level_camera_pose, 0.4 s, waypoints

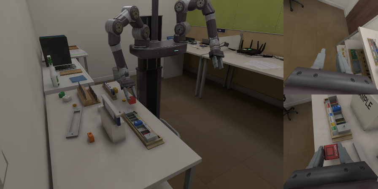R -75 528 1017, 30 71 -64, -90 -1 -43, 44. L 535 376 1172, 1 71 -71, -93 -24 -26, 35. Base. Camera 606, -1 45 89, 100 2 0
R481632504530571436410499457044 L634594543501571429407476474035 B500500500

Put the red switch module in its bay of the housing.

R491625470532570436411499455034
